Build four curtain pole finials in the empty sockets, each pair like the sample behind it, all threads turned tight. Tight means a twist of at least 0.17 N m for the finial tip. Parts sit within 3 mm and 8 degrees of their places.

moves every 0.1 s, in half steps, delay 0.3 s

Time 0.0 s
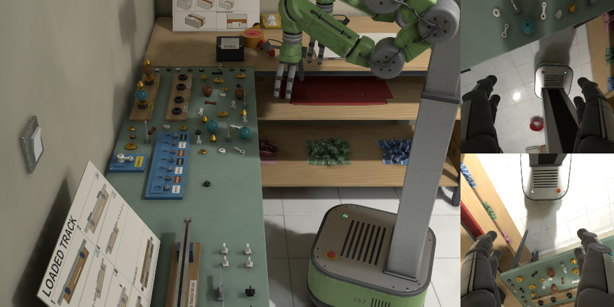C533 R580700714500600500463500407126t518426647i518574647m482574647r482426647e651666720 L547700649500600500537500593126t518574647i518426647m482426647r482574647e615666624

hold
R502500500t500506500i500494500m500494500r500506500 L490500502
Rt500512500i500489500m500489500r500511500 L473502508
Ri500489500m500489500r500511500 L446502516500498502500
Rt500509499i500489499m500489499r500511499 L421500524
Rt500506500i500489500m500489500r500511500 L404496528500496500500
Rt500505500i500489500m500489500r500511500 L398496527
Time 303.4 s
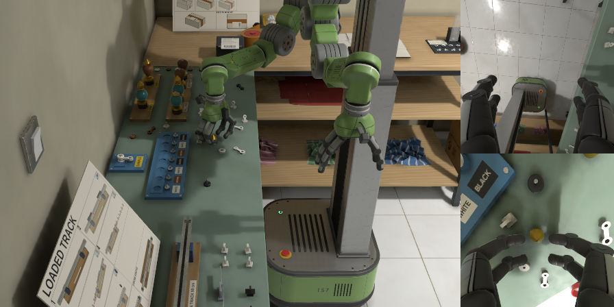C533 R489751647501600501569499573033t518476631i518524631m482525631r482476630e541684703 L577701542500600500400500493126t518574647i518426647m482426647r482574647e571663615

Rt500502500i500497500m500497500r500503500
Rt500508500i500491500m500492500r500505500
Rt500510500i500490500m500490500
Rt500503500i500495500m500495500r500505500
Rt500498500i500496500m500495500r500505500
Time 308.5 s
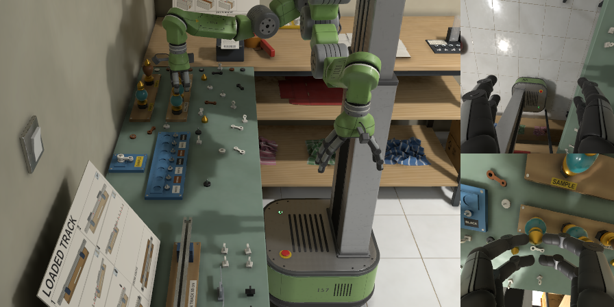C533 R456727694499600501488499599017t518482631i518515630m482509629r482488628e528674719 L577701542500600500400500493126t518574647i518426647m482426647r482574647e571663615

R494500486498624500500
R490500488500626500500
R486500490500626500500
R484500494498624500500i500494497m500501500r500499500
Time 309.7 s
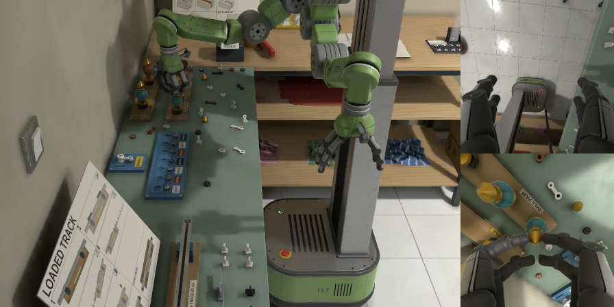C533 R448727690501600500555499417017t518482631i518515631m482509629r482489629e520677716 L577701542500600500400500493126t518574647i518426647m482426647r482574647e571663615

R504500522500626502500
R508500520500626500500i500494498
R510500518500624500500t500504498i500493497m500499499r500502499
R514500516500624500500t500505498i500492497m500498499
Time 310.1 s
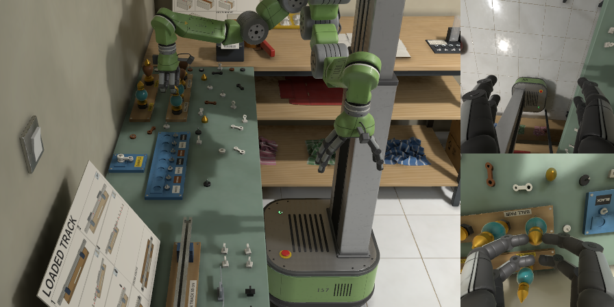C533 R447727694500600500469500405017t518481631i518515630m482509629r482488629e520679717 L577701542500600500400500493126t518574647i518426647m482426647r482574647e571663615

R518500514500624502500
R518500510500616500500t500504499i500494498m500499500
R512500506500576500500t500501499i500498499m500501500r500499500
R506502504500530500500t500499500i500501500
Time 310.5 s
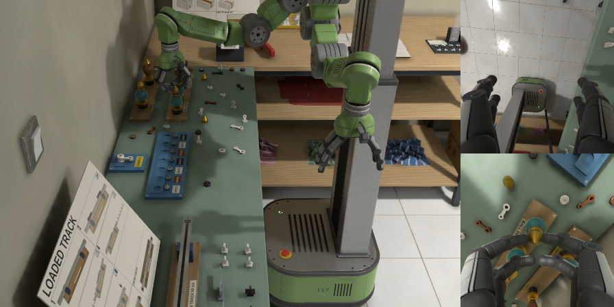C533 R450727697499600500406499465017t518481631i518514631m482508628r482490628e522682719 L577701542500600500400500493126t518574647i518426647m482426647r482574647e571663615

Rt500498500m500503501r500497501
R502500502t500497500i500502500m500503500r500497500
Rt500497500i500503500m500504500r500496500
Rt500495500i500507500m500508501r500493501
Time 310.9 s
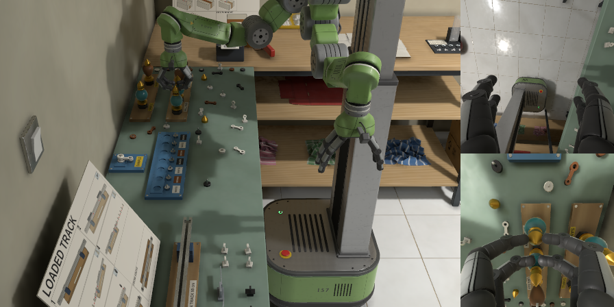C533 R451728697499600500400499498018t518481631i518515631m482508628r482489628e523683719 L577701542500600500400500493126t518574647i518426647m482426647r482574647e571663615

Rt500498500i500507500m500510502r500492502
Ri500505500m500509502
Rt500501500i500502500m500506501r500496501
hold
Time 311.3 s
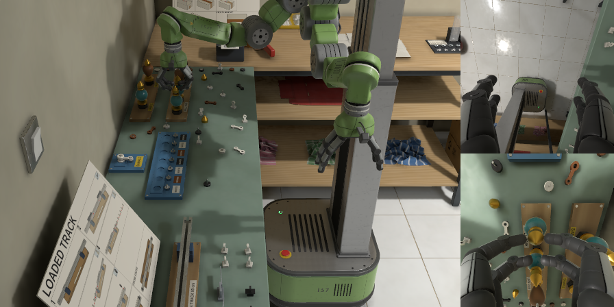C533 R451728698499600500400499498029t518476631i518521631m482516629r482482629e523683719 L577701542500600500400500493126t518574647i518426647m482426647r482574647e571663615

Rm500502501
R500498502500492500500
R496498500500450500500r500499500
R490498498500404500500
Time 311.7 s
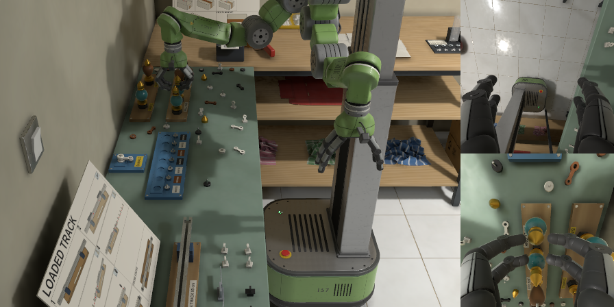C533 R451728697499600500400499497030t518477631i518523631m482522630r482479630e523683719 L577701542500600500400500493126t518574647i518426647m482426647r482574647e571663615

R488500494500382500500
R488500492500376500500
R490500488500376500500
R492498486498376500500
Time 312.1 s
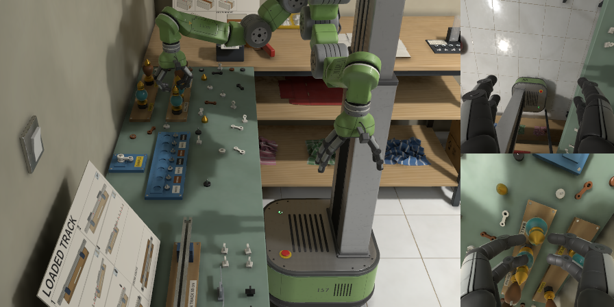C533 R449728697499600500417500444030t518477631i518523631m482522631r482478630e521681719 L577701542500600500400500493126t518574647i518426647m482426647r482574647e571663615

R498498484498376500500
R502498484500374500500
R506498484500374500500
R510498484500376500500
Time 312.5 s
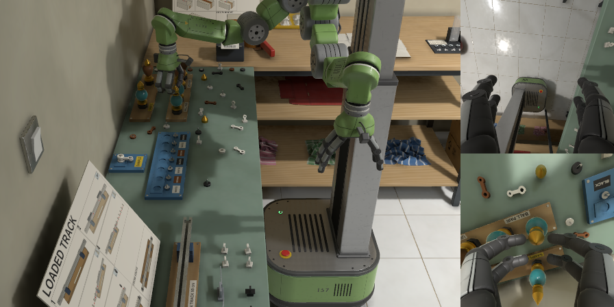C533 R447728693500600499491499400030t518477631i518523631m482522631r482478630e519678717 L577701542500600500400500493126t518574647i518426647m482426647r482574647e571663615

R514500486498376502500
R516500490498376500500
R518500494500376500500
R520498496500376500500
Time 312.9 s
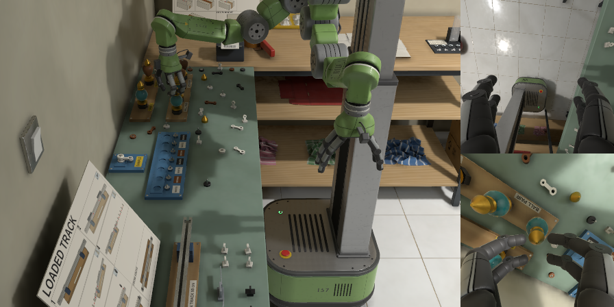C533 R449728690501600500573499432030t518477631i518523631m482522631r482478630e520677716 L577701542500600500400500493126t518574647i518426647m482426647r482574647e571663615

R522500502500376500500
R520498506500376500500
R518498510500374500500
R516498512500376500500
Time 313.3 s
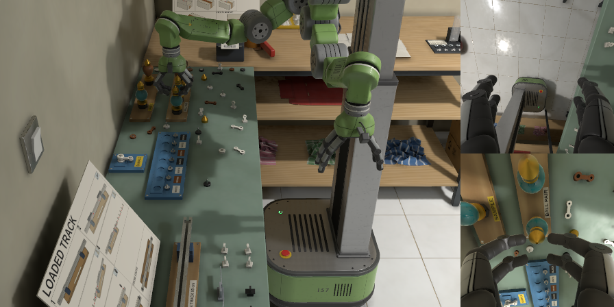C533 R452728689501600500600499503030t518477631i518523631m482522631r482478630e522677715 L577701542500600500400500493126t518574647i518426647m482426647r482574647e571663615

R514500516498376500500
R510500520498376500500
R506498520500376500500
R504498518500384500500
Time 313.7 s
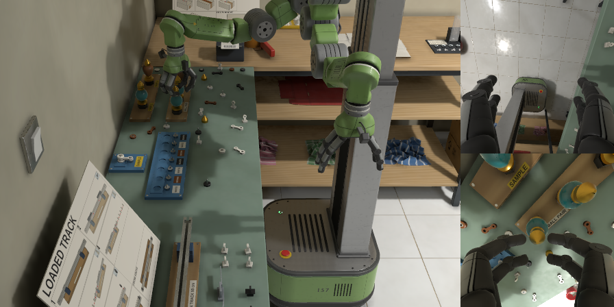C533 R455728691500600501550499586030t518477631i518523631m482522631r482478630e527676717 L577701542500600500400500493126t518574647i518426647m482426647r482574647e571663615

R502500512500424500500
R502500506500470500500
hold
hold
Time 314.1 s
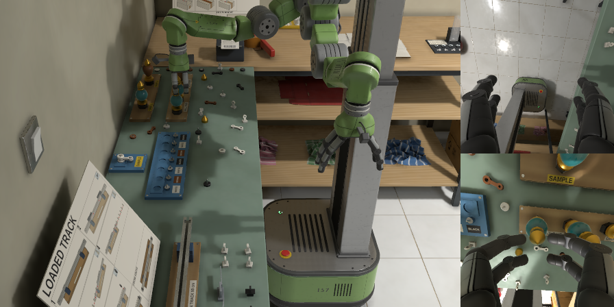C533 R456728694500600501477499597030t518477631i518523631m482522631r482478630e528674719 L577701542500600500400500493126t518574647i518426647m482426647r482574647e571663615

Rt500503500i500497500m500497500r500502500
Rt500506500i500495500m500495500r500505500
Ri500495500m500495500
Ri500495500m500495500r500505500
Rt500502500i500499500m500495500r500505500
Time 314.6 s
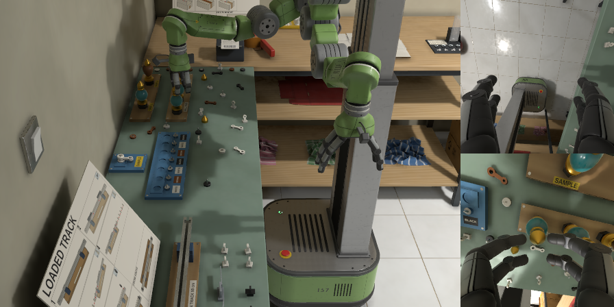C533 R456728694500600501474499597025t518480631i518521631m482520631r482479630e528674719 L577701542500600500400500493126t518574647i518426647m482426647r482574647e571663615

Rt500499499i500497498m500498498r500502499
Rt500501498i500494497m500496497r500503498
hold
R502498500500508500500t500504499i500494498m500496499r500504499
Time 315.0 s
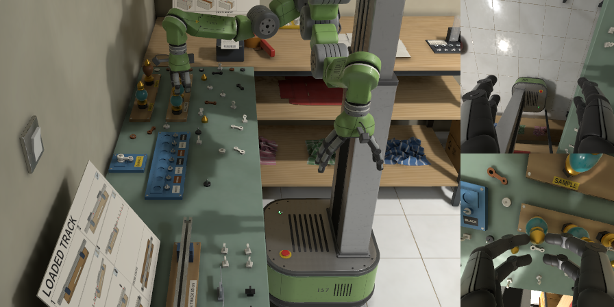C533 R456728694500600501475499597020t518482631i518518631m482515631r482485630e528674719 L577701542500600500400500493126t518574647i518426647m482426647r482574647e571663615

R502498494500550500500
R502500486500596500500
R500500484500620500500t501504499i500493498m500497500r500503500
R496500484500624500500t501505498i500492497m500497499r500503499
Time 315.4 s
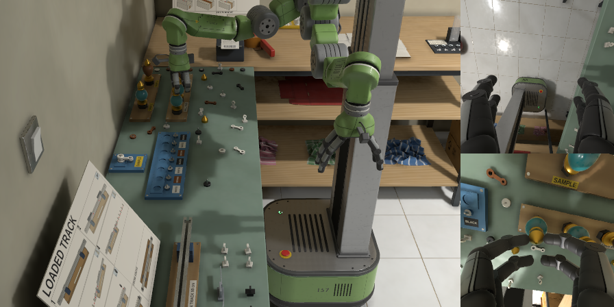C533 R456728694500600501488499599018t518482630i518517630m482511628r482488628e528674719 L577701542500600500400500493126t518574647i518426647m482426647r482574647e571663615

R490500486500624500500t500506498i500490497m500496499r500504499
R488502488500624500500t500507497i500489495m500496498r500504498
R484502492500624500500i500488495m500496498
R484502496500624500500t500506498i500490496m500499500r500501500
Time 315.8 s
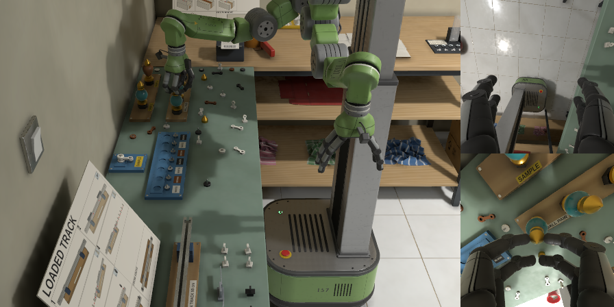C533 R455728690501600501569499573018t519483630i518517631m482508628r482491628e526676717 L577701542500600500400500493126t518574647i518426647m482426647r482574647e571663615

R482502502500624500500t500504498i500491497m500501501r500498501
R484502506500626500500i500493498m500503502r500497502
R484502510500626500500t500503499i500494498m500504502r500496502
R486502514500624502500t500502499i500495498
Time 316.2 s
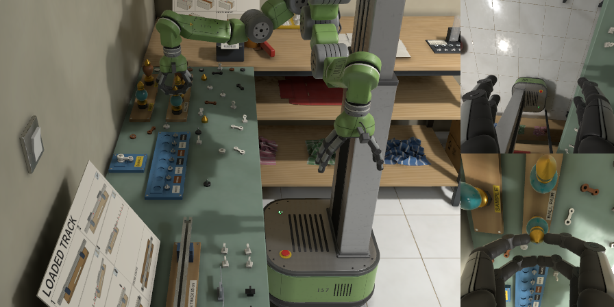C533 R451728688501600500600499492018t518483631i518517631m482507627r482492628e522676715 L577701542500600500400500493126t518574647i518426647m482426647r482574647e571663615

R490502516498624502500m500503501r500497501
R494502520498626500500i500496499
R496502522500626500500
R500502522500624500500t500503499i500494498m500499499r500501499
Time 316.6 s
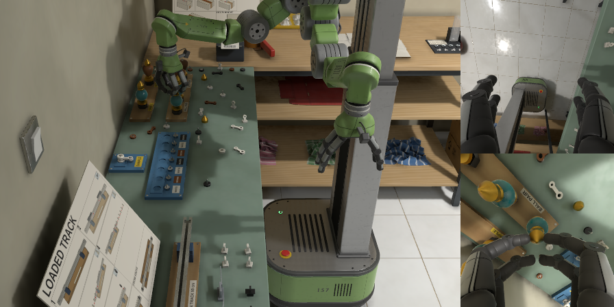C533 R448728690500600500556500417018t518483631i518517631m482510629r482489629e520677716 L577701542500600500400500493126t518574647i518426647m482426647r482574647e571663615

R506502522500624500500t500504499i500493497m500497499r500503499
R510502520500626500500t500505498i500492496m500496498r500504498
R514502518500626500500i501491496
R516502516500626500500i501492496
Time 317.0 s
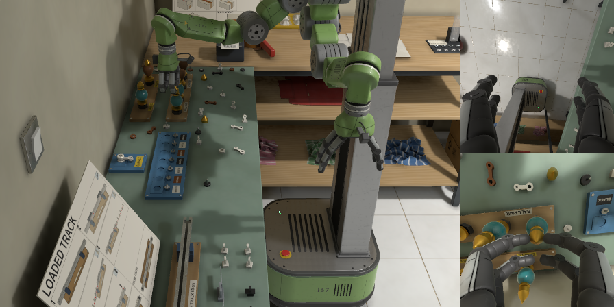C533 R447728694500600499470499405018t518483631i518516631m482510629r482488629e520679718 L577701542500600500400500493126t518574647i518426647m482426647r482574647e571663615

R520502512500626500500
R520502508500616500500t500503498i500494497m500501500r500499500
R514502504500574500500t500501499i500498499r500499500
R508502504500530500500t500499500i500501500
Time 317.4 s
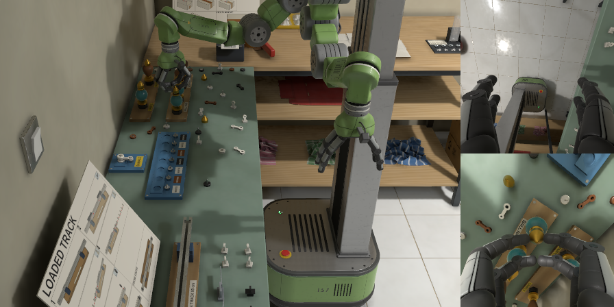C533 R450728697500600500406499465018t518483631i518516631m482507628r482491628e522682719 L577701542500600500400500493126t518574647i518426647m482426647r482574647e571663615

R504500502t500498500m500501500r500499500
Rt500497500i500503500m500502500r500498500
Rt500497500i500503500m500503500r500497500
Rt500495500i500507500m500508501r500492501
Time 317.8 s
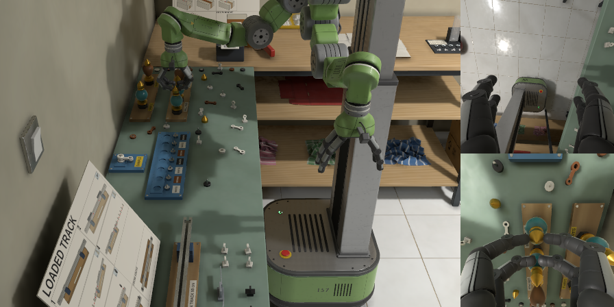C533 R451728698499600500400499498019t518482630i518517631m482508628r482490628e524683720 L577701542500600500400500493126t518574647i518426647m482426647r482574647e571663615

Rt500497500m500511502r500490502
Ri500503500m500510502r500491502
Rm500507502
Rr500497501
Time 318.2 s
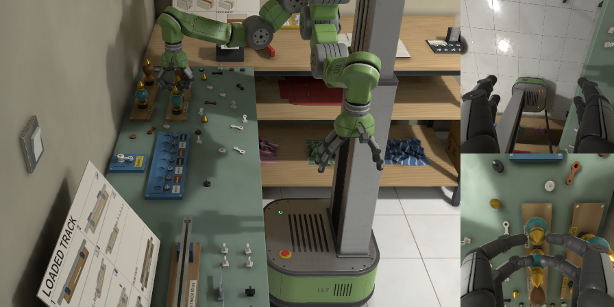C533 R452728698499600500400499498029t518477630i518522631m482515629r482484629e524683719 L577701542500600500400500493126t518574647i518426647m482426647r482574647e571663615

Rt500501500m500502501r500498501
R500500502500492500500
R494500500500450500500
R488498498500404500500
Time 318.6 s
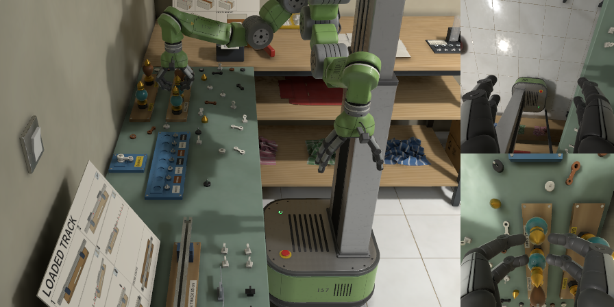C533 R452728698499600500400499497030t518477630i518523631m482522630r482478630e524683719 L577701542500600500400500493126t518574647i518426647m482426647r482574647e571663615

R484498494500380500500
R486498490500376502500
R490498486500376502500
R494498486500376500500
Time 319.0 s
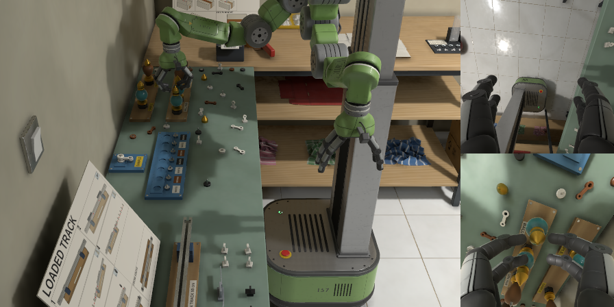C533 R450728697500600500411500454029t518478630i518523631m482522631r482478631e522682719 L577701542500600500400500493126t518574647i518426647m482426647r482574647e571663615

R498498484500376500500
R500498484500376500500
R506500484500374500500
R510498484498374500500
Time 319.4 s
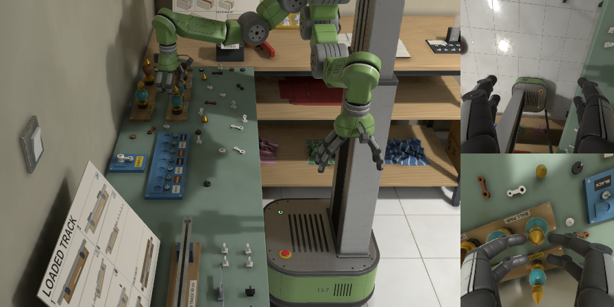C533 R447728693500600500491500400029t518478630i518523631m482522631r482478631e520679717 L577701542500600500400500493126t518574647i518426647m482426647r482574647e571663615

R514498486498376500500
R516498490500376500500
R518500494500376500500
R520498496500376500500
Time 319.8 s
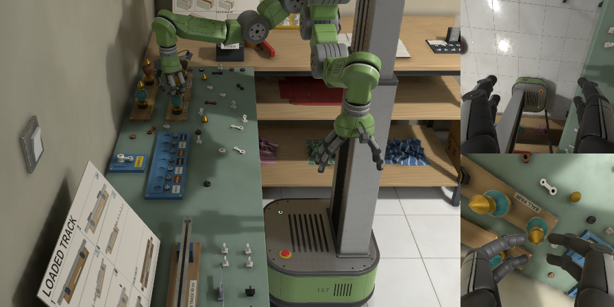C533 R449728690501600499573499432029t518478630i518523631m482522631r482478631e520677716 L577701542500600500400500493126t518574647i518426647m482426647r482574647e571663615

R520500502500376500500
R520500506500376500500
R518498510500376500500
R518498512500376500500
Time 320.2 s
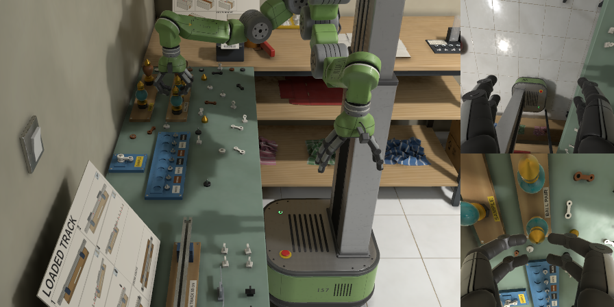C533 R452728689501600500599499515029t518478630i518523631m482522631r482478631e523677716 L577701542500600500400500493126t518574647i518426647m482426647r482574647e571663615

R514498516498376500500
R510500520498374500500
R506500520500374500500
R504500518500384500500
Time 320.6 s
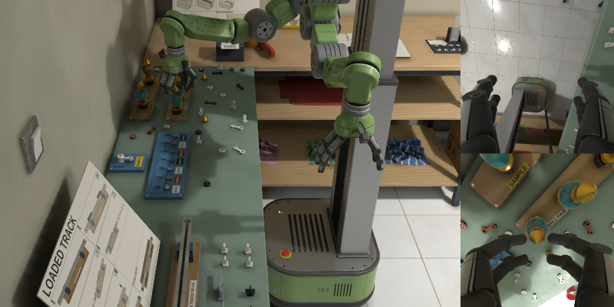C533 R455728691500600501551499586029t518478630i518523631m482522631r482478631e527676717 L577701542500600500400500493126t518574647i518426647m482426647r482574647e571663615

R502498512500426500500
R502498506500472500500
hold
hold
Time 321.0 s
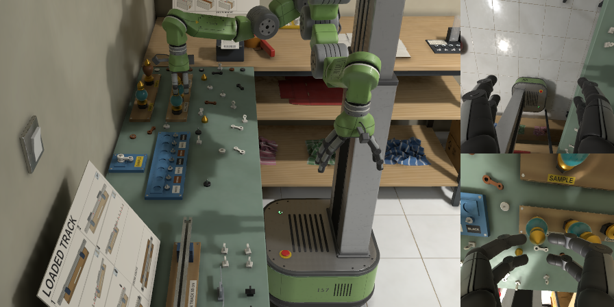C533 R456728694500600501477499597029t518478630i518523631m482522631r482478631e528674719 L577701542500600500400500493126t518574647i518426647m482426647r482574647e571663615

Rt500503500i500497500m500497500r500503500
Rt500505500i500495500m500495500r500505500
Ri500495500r500505500
Rt500503500i500495500m500495500r500505500
Rt500502500i500495500m500496500r500505500
Rt500502500i500500499
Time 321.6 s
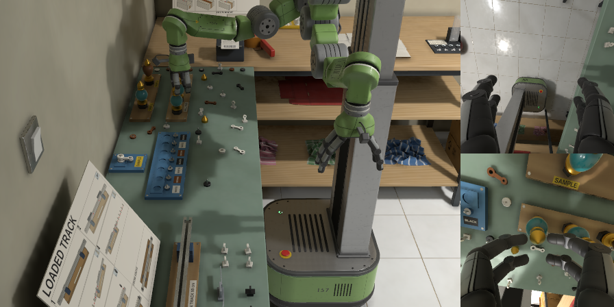C533 R456728694500600501475499597023t518481630i518520631m482519631r482481631e528674719 L577701542500600500400500493126t518574647i518426647m482426647r482574647e571663615

Rt500499499i500497498m500498499r500502499
Rt500502498i500493496m500495497r500505497
Rt500504497i500489495m500492495r500508495
hold
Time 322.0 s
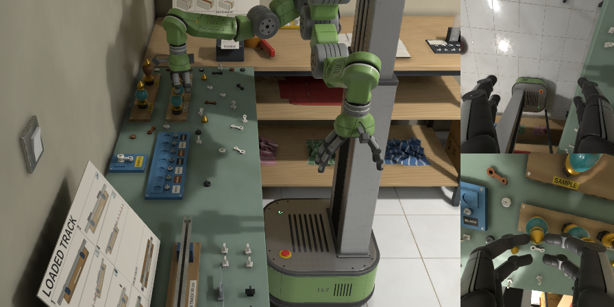C533 R456728694500600501475499597019t518483631i518518631m482515631r482486631e528674719 L577701542500600500400500493126t518574647i518426647m482426647r482574647e571663615

R502498502500508500500t500507497i500489495m500493497r500507497
R502498494500548500500t500508497i500488495
R502500486500594500500m500496500
R500500482500620500500i500488495m500498500r500502500
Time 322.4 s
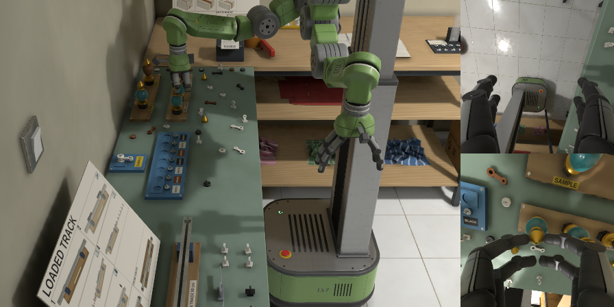C533 R456728694500600501476499597018t518482630i518516630m482508626r482493626e528674719 L577701542500600500400500493126t518574647i518426647m482426647r482574647e571663615

R496500482500624500500t500506498i500490496m500499501r500500501
R490500486500624500500t500504498i500492497m500501501r500499501
R488500490500624500500i500493497m500503501r500498501
R484502494500626500500t500503499i500494498m500503502r500497502
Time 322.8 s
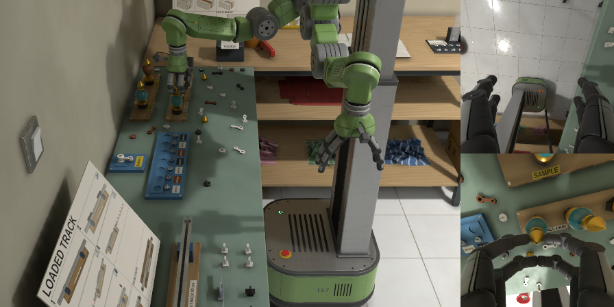C533 R456728691500600501541499591018t518483631i518517631m482506627r482493627e527676717 L577701542500600500400500493126t518574647i518426647m482426647r482574647e571663615

R484500496500626500500t500502499i500495498m500503501
R484500500500624500500m500503501r500497501
R482502506500624500500i500496499m500503501r500497501
R484500510500626500500t500501500
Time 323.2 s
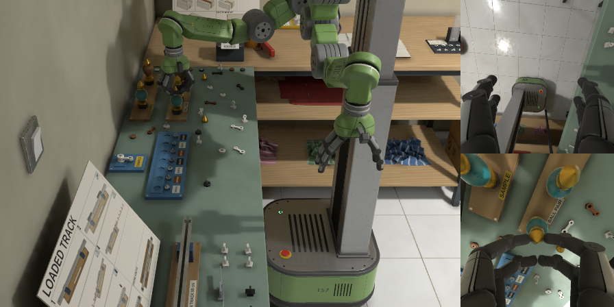C533 R453728689501600500597499525018t518483631i518517631m482509629r482491629e523676716 L577701542500600500400500493126t518574647i518426647m482426647r482574647e571663615

R486500514500626500500t500502499m500501500r500499500
R488500516500626502500t500503499i500494497m500498499r500502499
R492500518500624502500t500504498i500493497m500497499r500503499
R496500520500624500500t500505498m500496498r500504498
